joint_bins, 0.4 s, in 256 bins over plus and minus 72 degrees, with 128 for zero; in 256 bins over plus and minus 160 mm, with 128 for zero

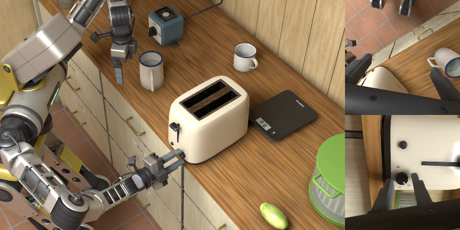R joints 88 40 -125 106 -67 -40 -135, 523 -26 39, 66 75 0, -20 18 96, 34. L joints 143 39 -103 110 136 -97 69, 314 136 260, 0 0 -100, 0 100 0, 110. Torso joints 351. Camera 741 -1208 1528, -13 67 -73, 98 19 -1

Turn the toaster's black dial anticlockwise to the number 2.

125 153 128 146 112 131 127 116 128 128 128 128 128 128 128 255 128
